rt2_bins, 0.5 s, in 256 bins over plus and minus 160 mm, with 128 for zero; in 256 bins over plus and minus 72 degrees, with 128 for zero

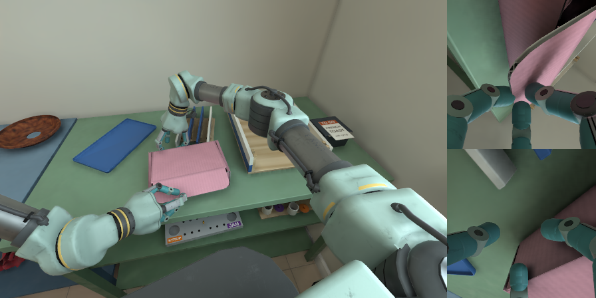R 667 -72 69, 9 34 -94, -100 4 -8, 44, tips 0 -31 146, 28 12 147, -26 12 146. L 419 -45 95, 43 -75 -51, 89 25 39, 10, tips 0 12 146, 9 -10 146, -11 -6 147. Base. Head -25 43. Camera 103 -35 543, 67 -31 -68, -42 -91 0

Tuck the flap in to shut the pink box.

0 128 128 131 135 127 129 139 128 123 128 134 133 128 121 134 128 142 126 160 130 128 131 242 128 128 128 128 130 128 128 128 128 128 128 128 128 128
